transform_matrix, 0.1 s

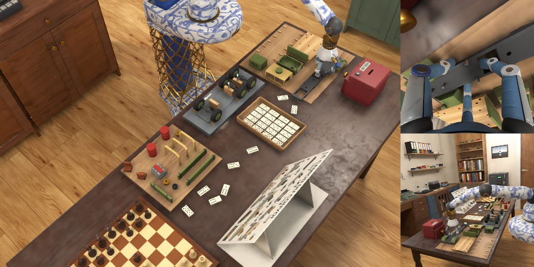R 660 130 24, 0 0 -100, -88 -47 0, 52, tips 0 -34 146, 28 16 146, -30 18 146. Base. Camera 1174 -1209 1398, -42 42 -80, 76 65 -6
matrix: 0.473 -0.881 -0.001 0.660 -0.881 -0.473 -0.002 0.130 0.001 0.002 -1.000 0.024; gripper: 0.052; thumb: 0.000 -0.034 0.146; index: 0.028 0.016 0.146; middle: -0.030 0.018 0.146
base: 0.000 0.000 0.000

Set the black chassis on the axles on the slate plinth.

matrix: 0.473 -0.881 -0.001 0.660 -0.881 -0.473 -0.003 0.130 0.002 0.003 -1.000 0.031; gripper: 0.037; thumb: 0.000 -0.021 0.143; index: 0.015 0.008 0.141; middle: -0.015 0.008 0.141
